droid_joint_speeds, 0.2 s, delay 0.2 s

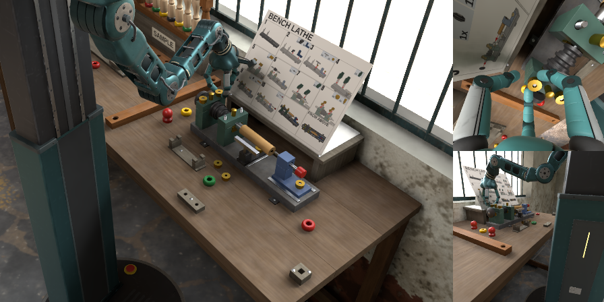R joints -93 28 81 -12 -71 -162, 74 518 143, 0 0 -100, -26 -97 0, 34, tips 0 -26 152, 23 13 152, -21 12 151. Torso joints 789. Base. Camera 812 -753 1093, -37 68 -64, 84 53 7

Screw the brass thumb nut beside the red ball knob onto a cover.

[0.03, -0.05, 0.10, 0.15, -0.02, -0.22, 0.76, 0.000, 0.000, 0.000, 0.000, 0.000, 0.000, 0.000, 0.000, 0.000, 0.000, 0.000, 0.000, 0.00]
